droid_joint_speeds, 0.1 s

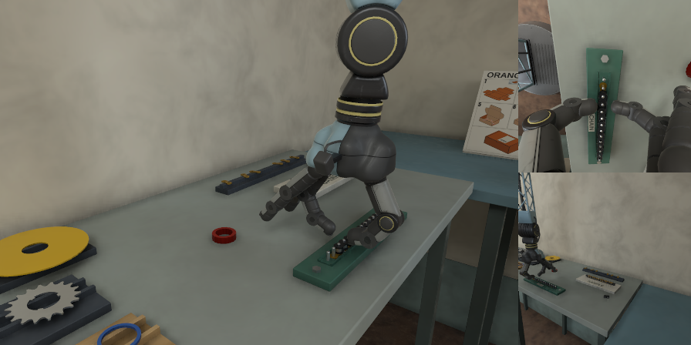R joints -9 35 0 140 -25 1 30, 478 63 899, 7 1 -100, 100 7 7, 21, tips 0 -24 158, 30 117 163, 0 20 161, -30 114 165. Torso joints 606. Camera 221 524 1159, 65 -70 -30, -74 -68 0

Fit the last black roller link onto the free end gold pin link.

[0.40, -0.08, -0.03, -0.08, 0.43, 0.17, 0.35, 0.86, 0.000, 0.000, 0.000, 0.000, 0.000, 0.000, 0.000, 0.000, 0.000, 0.000, 0.017, -0.014, 0.000]
